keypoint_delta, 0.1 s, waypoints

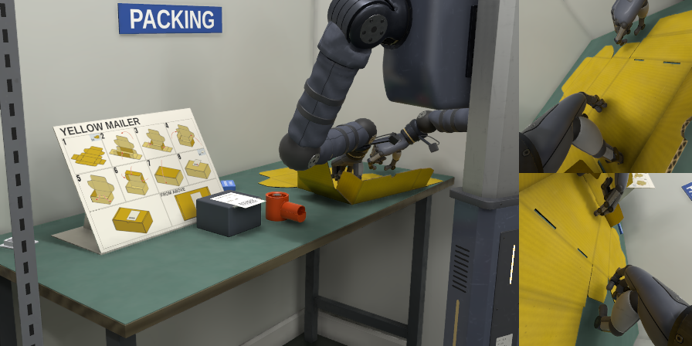R 397 467 1993, -25 88 41, -93 -10 -34, 17, tips 17 25 106, 17 69 107, 6 44 74, -10 41 67, -22 39 60. L 267 470 1745, -1 100 2, 24 2 -97, 88, tips 15 6 125, 23 -99 126, 6 -96 125, -10 -40 66, -22 -39 60. Base. Camera 486, 0 23 97, 100 0 0

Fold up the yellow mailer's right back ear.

R498512503496500496504500500t500500500i500500500m500500500r500500500l500500500 L497519503503495484502505493t501498501i500500500m504486501r500500499l501500498 B500500500
